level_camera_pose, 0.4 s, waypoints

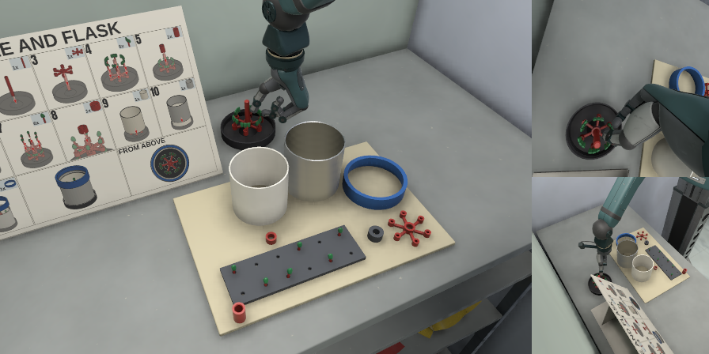R -3 517 671, -60 79 10, 78 61 -11, 5, tips 20 21 124, 19 41 116, 6 40 63. Base. Camera 573, 0 72 70, 100 1 0
R499629418440579510578561489005t500500500i500500500m500500500 B500500500

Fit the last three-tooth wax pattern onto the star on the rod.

R498630417442580516577560479005
